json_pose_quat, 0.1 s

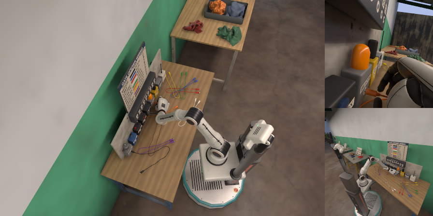R 516 -535 39, 29 -51 -81, -40 -84 37, 6, tips 24 47 154, 26 86 157, 9 62 105, -14 57 94, -31 55 85. Base. Camera 426 547 1819, 2 -50 -87, -100 5 -5
{"arm": {"position": [0.516, -0.535, 0.039], "rotation": [0.235, 0.937, -0.165, 0.197], "gripper": 0.006, "thumb": [0.024, 0.047, 0.154], "index": [0.026, 0.086, 0.157], "middle": [0.009, 0.062, 0.105], "ring": [-0.014, 0.057, 0.094], "little": [-0.031, 0.055, 0.085]}, "base": [0.000, 0.000, 0.000]}

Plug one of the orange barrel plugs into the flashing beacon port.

{"arm": {"rotation": [0.234, 0.938, -0.166, 0.196], "gripper": 0.004, "thumb": [0.024, 0.050, 0.154], "index": [0.025, 0.083, 0.157], "little": [-0.030, 0.055, 0.084]}}
